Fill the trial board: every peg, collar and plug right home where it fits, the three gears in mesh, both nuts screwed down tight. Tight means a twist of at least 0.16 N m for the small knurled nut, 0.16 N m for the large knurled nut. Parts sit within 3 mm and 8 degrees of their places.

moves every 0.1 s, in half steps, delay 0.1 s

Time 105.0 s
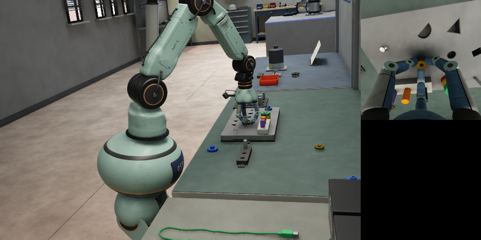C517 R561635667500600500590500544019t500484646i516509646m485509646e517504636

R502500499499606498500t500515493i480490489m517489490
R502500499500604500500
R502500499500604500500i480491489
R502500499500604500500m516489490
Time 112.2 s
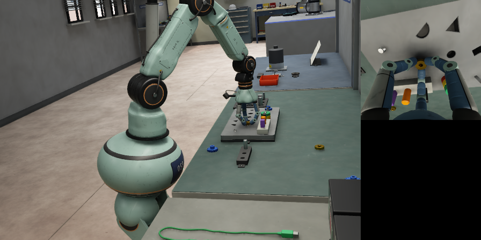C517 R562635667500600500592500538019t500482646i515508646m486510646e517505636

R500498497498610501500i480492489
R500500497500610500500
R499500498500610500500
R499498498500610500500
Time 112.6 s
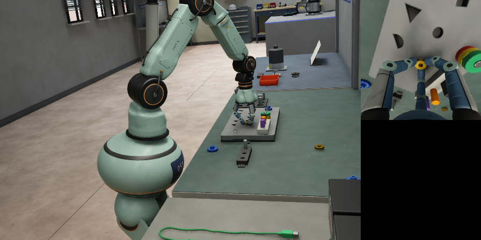C517 R562635667500600500586500449019t500482646i515508646m485510646e517505636

R499500498497610500500
R499500498497608500500
R499498498500608500500
R499498498500610500500
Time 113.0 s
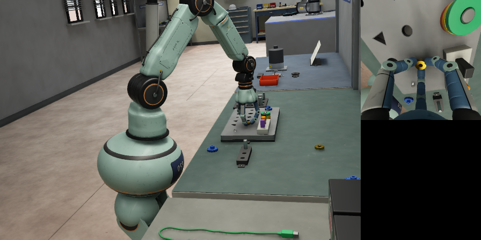C517 R562635667500600500521500402019t500482646i515508646m485509646e517505636

R499500498499610498500
R499500498499606498500
R499498498500590500500
R500498500498570501500
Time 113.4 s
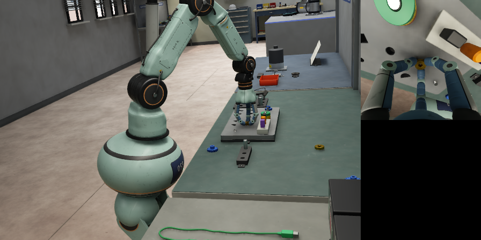C517 R562635667500600500454500411019t500482646i514508646m485509646e517505636

R500500500498542501500t501515493i481493490
hold
hold
hold
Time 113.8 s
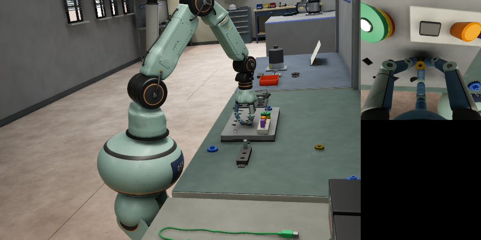C517 R562635667500600500433500426019t500482646i514509646m485509646e517505636

R500498500500490500500t500507497i491496496m509494495
R500498500500476500500t500499500i500499500m501500500
R498500501502444499500t500498500i502501500m498501500
R498500501502412499500t500496500i504502500m497502500
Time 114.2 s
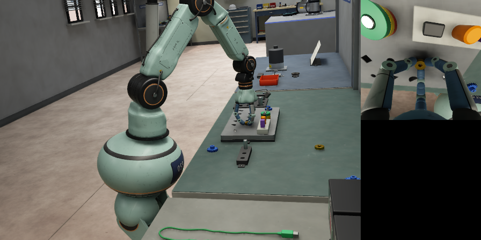C517 R562635667500600500450500413023t500480646i515510646m483510647e517505636

R500500500500398500500
R500500500501394502500
R500500500501394502500i502501500m498501500
R500500500500394500500i502501500
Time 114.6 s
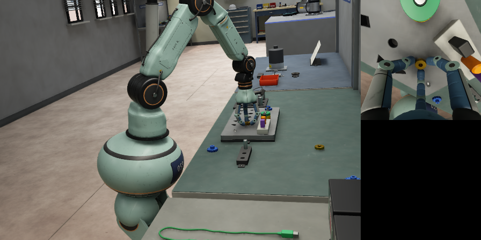C517 R561635667500600500526500403028t500477646i518512646m481511646e517505636

R500500500500392500500t500499500i502500500
R500500500501394502500i502500500
R502500499501396502500
R502500499503394500500
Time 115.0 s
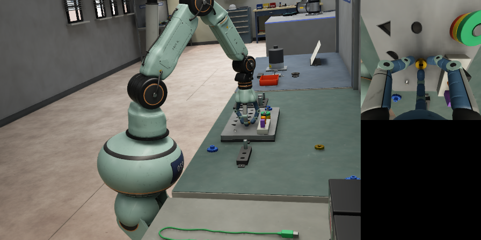C517 R561635667500600500582500443031t500476646i520512646m480512646e517505636

R500500500503396500500
R498500501500394500500
R500500500500394500500
R500500500500394500500
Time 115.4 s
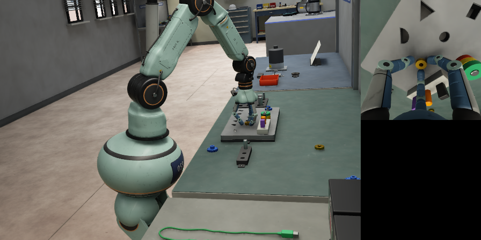C517 R561635667500600500598500519031t500476646i520512646m480512646e517505636

R500500500500394500500
R500500500501394502500
R500500500501394502500
R500500500500394500500
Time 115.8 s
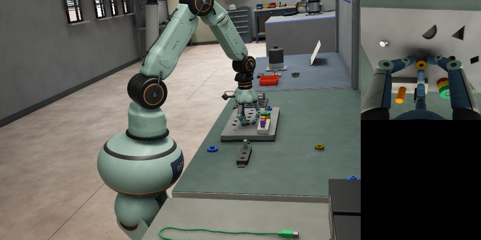C517 R561635667500600500546500589031t500476646i520512646m480512646e517505636

R500500500500394500500
R500500500501394502500
R500500500501396502500
R500500500502394499500
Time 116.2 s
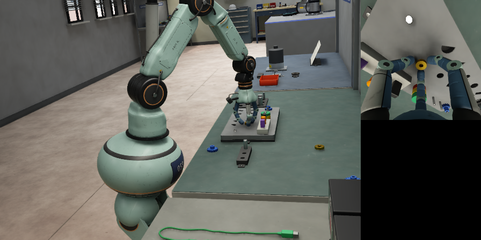C517 R561635667500600500469500595031t500476646i520512646m480512646e517505636

R500500500502394499500
R500500500500392500500
R500500500500392500500
R500500500501392502500
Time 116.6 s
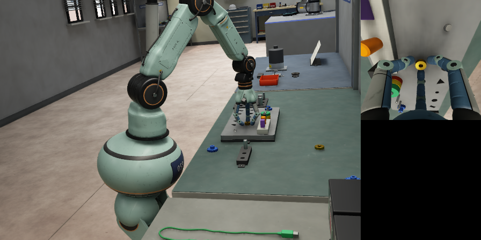C517 R561635667500600500415500553031t500476646i520512646m480512646e517505636

R500500500501394502500
R500500500500400500500t500504500i497498500m504498500
R500500500502416499500
R500500500502438499500t500504500i497498500m504498500
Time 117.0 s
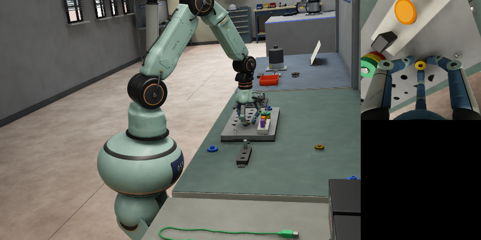C517 R561635667500600500402500479028t500478646i519511646m481511646e517505636

R500500500500466500500t500504500i496498500m504497500
Rt500502500m500499500
Rt500499500i496498500
Rt500503499i497498499m505498498
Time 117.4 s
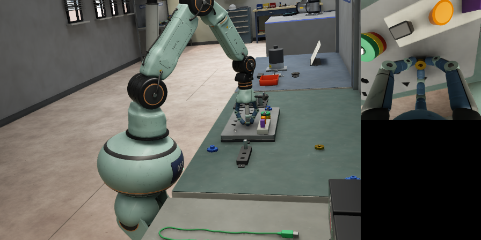C517 R561635667500600500409500459023t500480647i516509647m483510647e517505636

R500500500500504500500t500508497i492495496m511494495
R500500500500528500500t500511496i490494494m513493494
R500500500500556500500t500511495i488493493m514492493
R500500500500582500500m513491493
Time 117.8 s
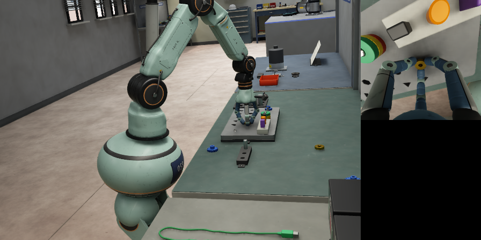C517 R561635667500600500404500473020t500482646i515508646m485509646e517505636

R500500500500600500500
R500500500497610500500t500511495i487494493m514490492
R500500500497612500500t500512494i485493492m516489491
R502500499500610500500t500514493i483491490m517488489
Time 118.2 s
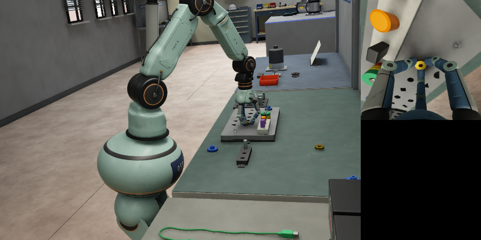C517 R561636667500600500411500545019t500482646i515508646m485509646e517505636

R500498497500610500500m518488489
R499498498499610498500
R500500500499610498500
R502500499500608500500
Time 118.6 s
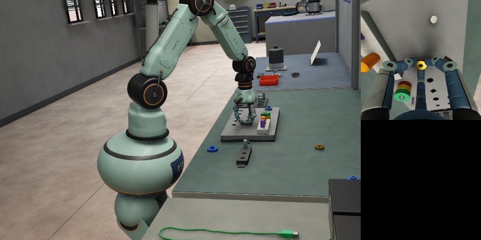C517 R561636667501600500482500598019t500483646i515509646m485509646e517505636

R500498497498612501500
R500498497498612501500
R499500498500610500500
R499498498499608498500i482490489
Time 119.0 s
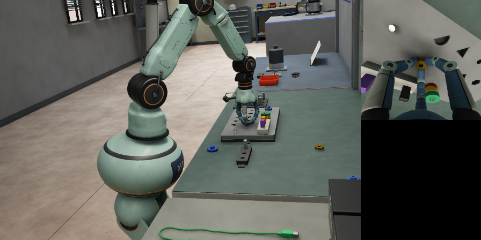C517 R561636667500600500561500579019t500483646i515509646m485510646e517505636

R500498497497608500500
R500500497500610500500
R500500497500610500500
R499498498500610500500
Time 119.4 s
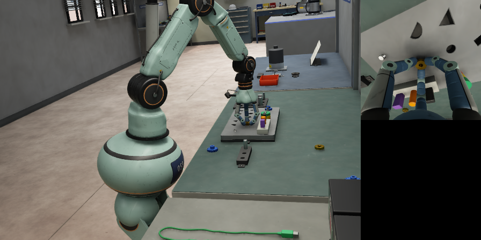C517 R562636667500600500600500510019t500482646i516508646m486509646e517505636

R499498498500610500500i481491489m516487490
R499500498498608501500
R499500498498610501500
R499498498499612498500
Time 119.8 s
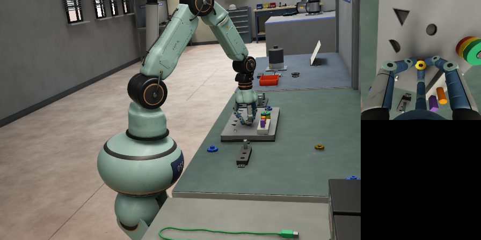C517 R562636667500600500575500434019t500482646i515508646m485509646e517505636

R499498498499610498500
R499500498500608500500
R499500498498610501500
R499498498498608501500
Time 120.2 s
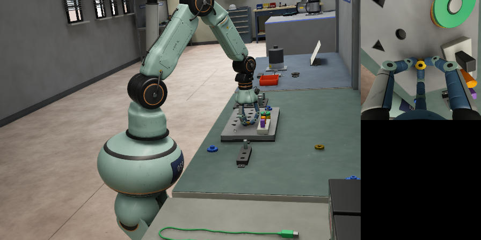C517 R562636667500600500503500400019t500482646i515508646m485508646e517505636

R500498500499608498500
R500498500499592498500
R500498500500572500500
R500500500500540500500t500512494i485493492m515490491
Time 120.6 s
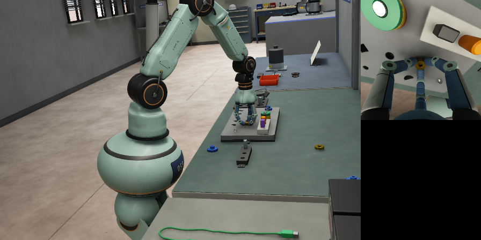C517 R562636667500600500443500418019t500482646i514508645m484508646e517505636

Rt500510496i488495494m512491493
hold
Ri488494494
Rt500508497i491495496m510494495
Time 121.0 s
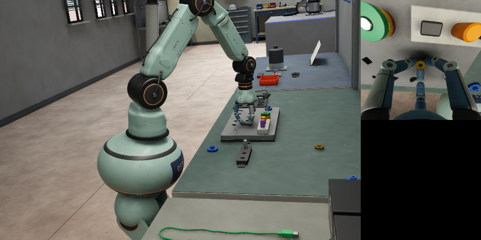C517 R562636667500600500434500425019t500482646i514509646m484508646e517505636

R500498500500492500500t500503499i497498499m504498499
R500500500500478500500t500499500i501501500m499501500
R500500500500444500500t500497500i503501500m497501500
R500500500500412500500t500496499i503502499m497502499
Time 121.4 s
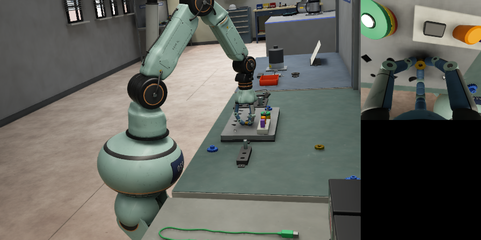C517 R562636667500600500445500417022t500480647i515510646m482509647e517505636

R500500500500398500500
R500500500500394500500t500499500i502501500m498502500
R500500500501394502500t500499501i502501501
R500500500501396502500i502501501
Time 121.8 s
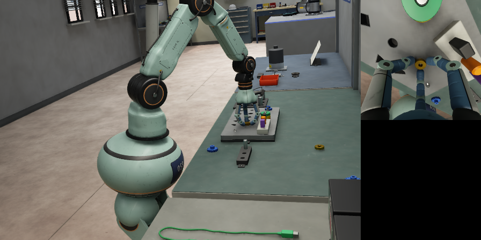C517 R561636667500600500518500402029t500477646i518511646m480511646e517505636

R500500500501396502500m499501500
R500500500500394500500i502500500
R500500500502394499500m500501500
R500500500503394500500i501500500
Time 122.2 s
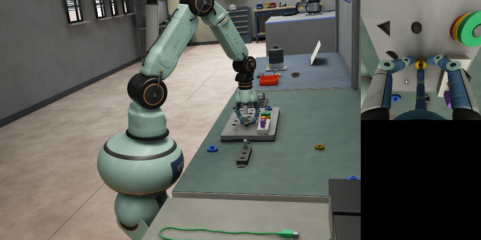C517 R561636667500600500588500452031t500476647i520512646m479512646e517505636

R500500500501396502500
R500500500500394500500
R500500500500392500500
R500500500500394500500
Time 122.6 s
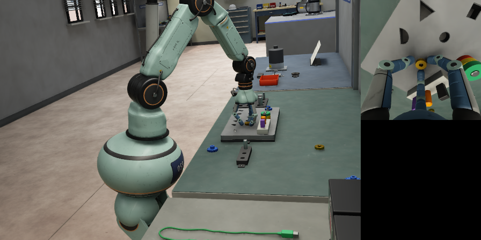C517 R561636667500600500596500529032t500476647i521512646m479512646e517505636

R500500500501394502500
R500500500501394502500
R500500500500396500500
R500500500500394500500
